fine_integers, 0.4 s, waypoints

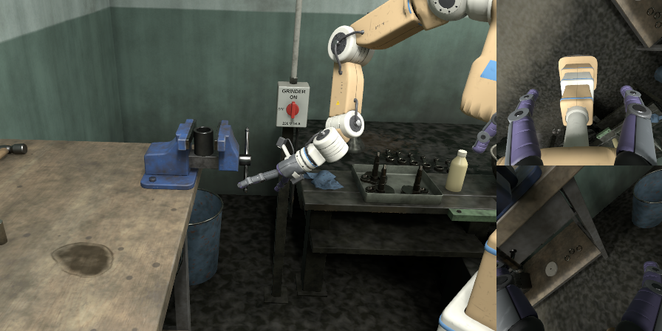R 216 -625 841, 44 -63 -64, -88 -17 -44, 126, tips 0 -102 126, 0 102 129. L 284 -25 1159, 0 0 -100, 0 -100 0, 126, tips 0 75 146, 0 -74 147. Camera 957 82 1400, -64 -64 -43, -72 70 3
21610,-62466,84110,19191,-19178,12514,12610,0,-10157,12645,0,10186,12885,28367,-2520,115909,-31399,-4,30,12610,0,7456,14602,0,-7402,14657

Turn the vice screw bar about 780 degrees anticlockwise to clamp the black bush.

16685,-67155,84347,19681,-18527,12321,12610,0,-10412,12350,0,10211,12863,28332,-2553,115940,-31406,0,10,12610,0,7456,14602,0,-7402,14657
